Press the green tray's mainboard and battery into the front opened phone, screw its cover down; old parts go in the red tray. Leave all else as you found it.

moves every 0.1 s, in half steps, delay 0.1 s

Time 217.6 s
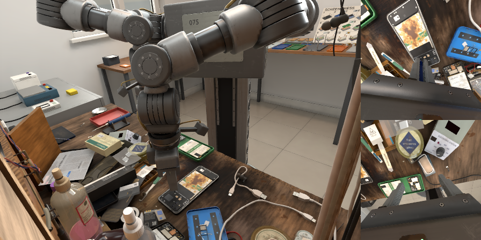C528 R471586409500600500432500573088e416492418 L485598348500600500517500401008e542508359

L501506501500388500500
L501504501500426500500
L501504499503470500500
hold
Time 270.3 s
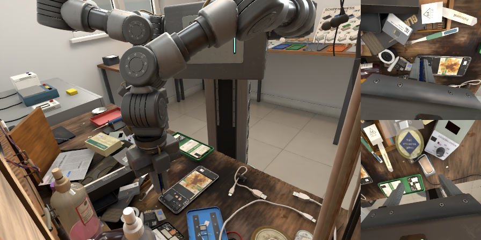C528 R471586409500600500432500573088e416492419 L477598347499600500585500553008e533503367

L500504500500484500500
L500504500500478500500
L500506500500470500500
L500506500500436500500
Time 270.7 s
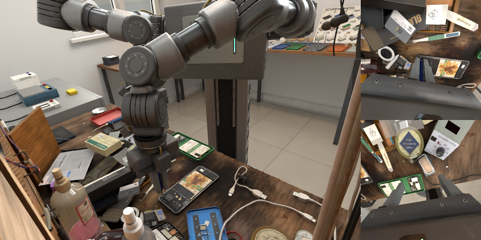C528 R471586409500600500432500573088e416492419 L477598347500600500578500563008e533504367

L500506500500400500500
L500506500500380500500
L500506500500374500500
L501506499500374500500e503526494
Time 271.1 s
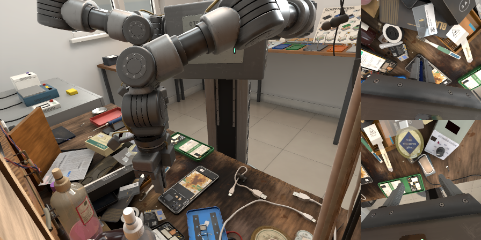C528 R471586409500600500432500573088e416492419 L477598347500600499519501598008e533508366

L501506499501374501500e504512496
L501506499500372500500e501504499
L500506500500372500500e500502500
L500506500500372500500e499506501
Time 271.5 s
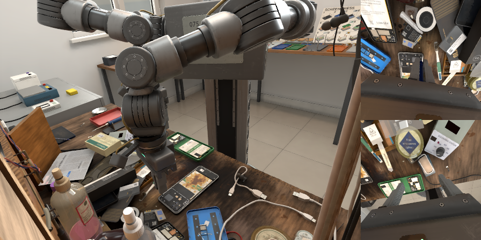C528 R471586409500600500432500573088e416493419 L477598347500600500436500576008e534511365

L500506500500374500500e496506502
L501506499500376500500e496504504
L501506499500376500500e497500503
L501506499500374500500e499502501
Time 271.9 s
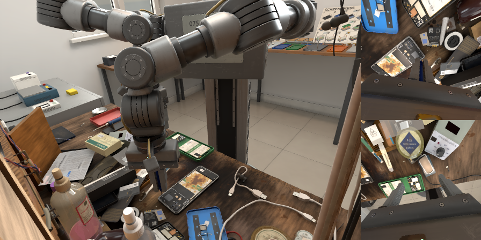C528 R471586409500600500432500573088e416493419 L477598347500600499401500487008e533511365

L501506499501374499500e496502502
L501506499501374499500e496506502
L501506499500376500500e501508499
L501506499500374500500e500504500
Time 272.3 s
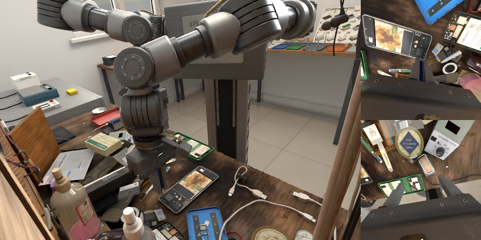C528 R471586409500600500432500573088e416493419 L477598347500600500439500421008e533511366

L501506499500374500500e500500500
L503506500501374499500e501500499
L503506500501376499500e501500499
L503506500501374499500
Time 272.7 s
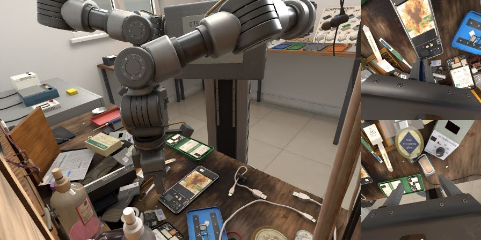C528 R471586409500600500432500573088e416492419 L477598347500600500523500403008e533511366

L501506501500382500500e503506497
L501506501500424500500
hold
L501506501501494499500
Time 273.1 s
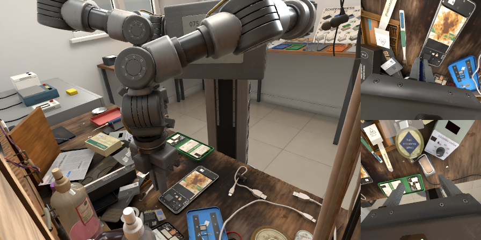C528 R471586409500600500432500573088e416492419 L477598347500600500579500438008e533511365

hold
hold
hold
hold
hold
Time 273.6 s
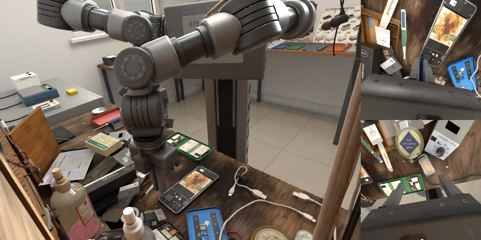C528 R471586409500600500432500573088e416492419 L477598347500600500579500439008e533511365

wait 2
L501500501
L501496501501510501500
L500496500501548501500
L501496499500590500500
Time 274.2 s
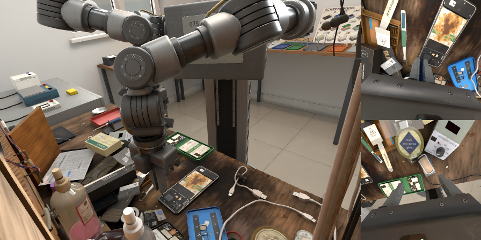C528 R471586409500600500432500573088e416492419 L477598347500600500576501435008e534510365

L500498500500614500500
L500498500500618500500e492468512
L500500500500618500500
L500498500500618500500e497486506
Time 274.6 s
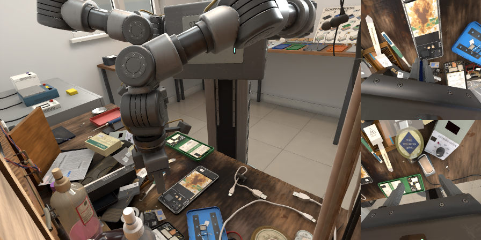C528 R471586409500600500432500573088e416492419 L477598347500600501517501402008e533507367

L501500501500618500500e500500500
L500500500500618500500e501502499
L500500500499618501500e501498499
L500500500500618500500e500502500
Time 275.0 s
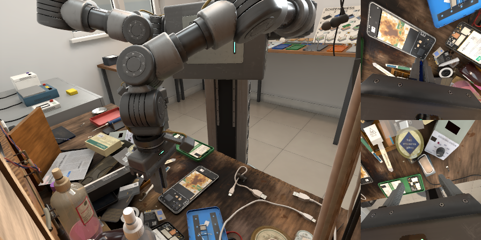C528 R471586409500600500432500573088e416492419 L477597347501600500438501422008e532505367

L500500500500620500500e500502500
L499500501500618500500e500500500
L500500500500618500500e504496498
L500498500500618500500e503494500
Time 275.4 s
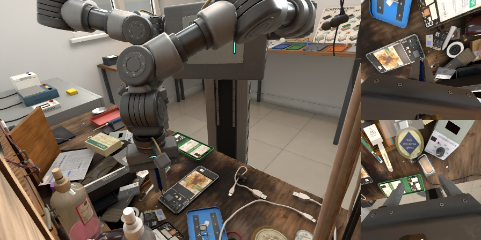C528 R471586409500600500432500573088e416492419 L477598347500600500400500505008e532505367

L500500500500618500500e504496498
L501500501500616500500e501500499
L501500501500618500500e503500497
L500500500500618500500e501500499
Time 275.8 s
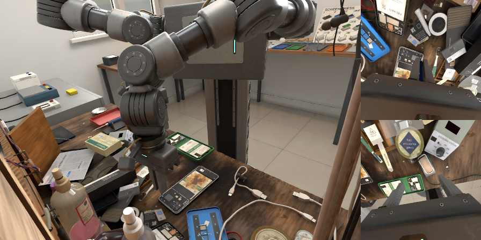C528 R471586409500600500432500573088e416492419 L477597347500600499429500571008e533504367

L500500500500620500500e501502499
L500500500500620500500e501502499
L500500500500618500500e501502499
L500500500500620500500e500500500
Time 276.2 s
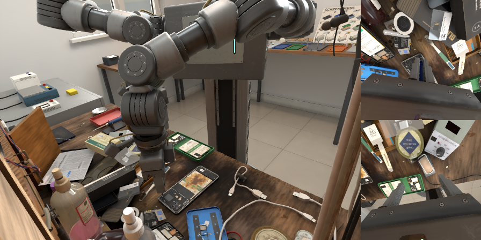C528 R471586409500600500432500573088e416492419 L477597347500600500516500599008e533504367

L500500500500618500500e499498501
L500498500500610500500e500498500
L501502501500572500500
L501506501500528500500
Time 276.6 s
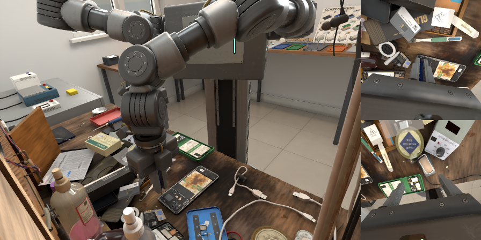C528 R471586409500600500432500573088e416492419 L477597347500600500577501563008e533504367

hold
hold
L499504499500492500500
L499504499500484500500
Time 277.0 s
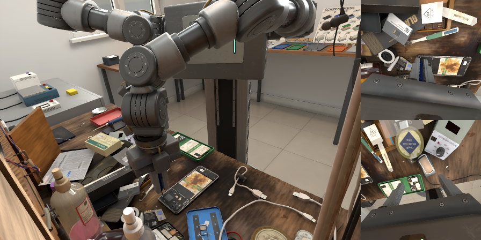C528 R471586409500600500432500573088e416492419 L477598347500600500585501553008e533504367

L500504500500478500500
L500506500500472500500
L500506500500442500500
L500506500500410500500
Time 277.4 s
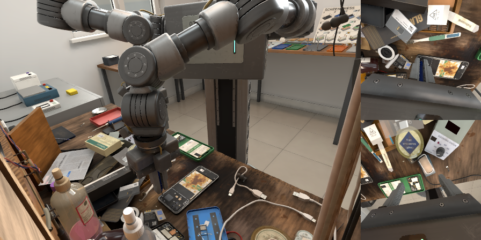C528 R471586409500600500432500573088e416492419 L477598347500600500576500565008e533505367

L500506500501390501500
L500506500501388501500
L500506500500386500500
L500506500500386500500e501508499
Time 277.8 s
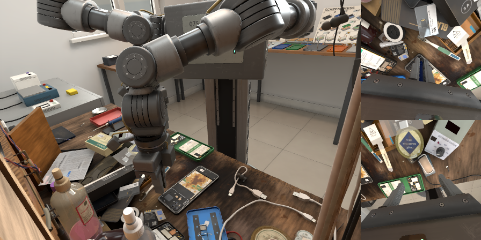C528 R471586409500600500432500573088e416492419 L477598347499600500517500598008e534510365

L500506500500388500500
L500506500500388500500e500500500
L501506499500388500500e500498500
L501506499500386500500e500498500
